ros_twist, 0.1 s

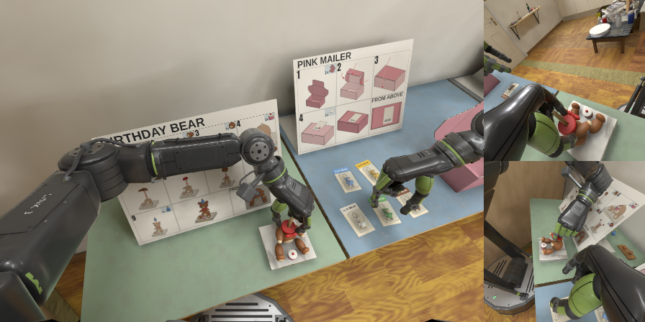R 320 -325 164, -41 11 -91, 26 97 0, 28, tips 15 17 125, 15 77 125, 7 43 74, -10 41 66, -21 39 59. L 303 -114 90, -23 4 -97, 36 93 -5, 19, tips 14 -23 124, 15 -69 125, 6 -45 63, -10 -43 56, -22 -42 51. Base. Head 0 53. Camera 97 -3 627, 60 0 -80, 0 -100 0

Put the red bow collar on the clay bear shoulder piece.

right_twist: {linear: {x: 0.000, y: 0.000, z: 0.000}, angular: {x: 0.00, y: 0.00, z: 0.00}}
right_gripper: {position: 0.028}
right_thumb: {thumb_x: 0.000, thumb_y: 0.000, thumb_z: 0.000}
right_index: {index_x: 0.000, index_y: 0.000, index_z: 0.000}
right_middle: {middle_x: 0.000, middle_y: 0.000, middle_z: 0.000}
right_ring: {ring_x: 0.000, ring_y: 0.000, ring_z: 0.000}
right_little: {little_x: 0.000, little_y: 0.000, little_z: 0.000}
left_twist: {linear: {x: 0.000, y: 0.000, z: 0.000}, angular: {x: 0.00, y: 0.00, z: 0.00}}
left_gripper: {position: 0.024}
left_thumb: {thumb_x: -0.001, thumb_y: 0.017, thumb_z: -0.001}
left_index: {index_x: -0.001, index_y: -0.017, index_z: -0.001}
left_middle: {middle_x: 0.000, middle_y: 0.000, middle_z: 0.000}
left_ring: {ring_x: 0.000, ring_y: 0.000, ring_z: 0.000}
left_little: {little_x: 0.000, little_y: 0.000, little_z: 0.000}
cmd_vel: {linear: {x: 0.000, y: 0.000}, angular: {z: 0.00}}
head: {pan: 0.00, tilt: 0.00}
